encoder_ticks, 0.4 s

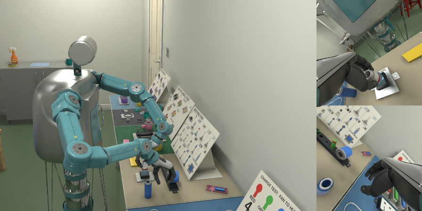R joints 48 66 -58 112 49 -53 34, 482 -301 133, 0 0 -100, 97 26 0, 28, tips 16 25 124, 24 68 125, 6 68 125. L joints 89 -13 -127 48 -30 71 64, 389 -68 84, 0 0 -100, 92 40 0, 28, tips 14 -25 124, 24 -67 125, 7 -69 126. Torso joints 361. Base. Camera 440 -1494 920, 1 94 -34, 100 0 2
2589,2797,1384,3319,2604,1450,2434,28,16,25,124,24,68,125,6,68,125,3057,1903,598,2598,1709,2858,2776,28,14,-25,124,24,-67,125,7,-69,126,361,0,0,2048

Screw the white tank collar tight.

2588,2796,1383,3319,2603,1450,2435,28,16,25,124,24,69,125,6,68,125,3051,2001,676,2735,1623,2721,2968,35,14,-20,124,25,-73,125,7,-74,126,362,0,0,2048
